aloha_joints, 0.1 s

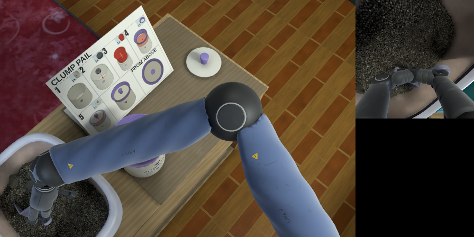R joints 117 9 -122 88 -39 28 51, 835 186 100, 2 38 -92, -63 72 28, 0, tips 0 -4 166, 15 -25 122, -15 32 178. Torso joints 531. Base. Camera 444 -28 1173, 30 -26 -92, -65 -76 0
[2.040, 0.158, -2.123, 1.532, -0.674, 0.496, 0.883, 0.00, 0.000, -0.004, 0.166, 0.015, -0.025, 0.122, -0.015, 0.032, 0.178, 0.531, 0.000, 0.000, 0.000]

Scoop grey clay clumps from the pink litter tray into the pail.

[2.037, 0.179, -2.126, 1.593, -0.635, 0.337, 0.875, 0.00, 0.000, 0.003, 0.162, 0.015, -0.023, 0.122, -0.015, 0.014, 0.173, 0.531, 0.000, 0.000, 0.000]
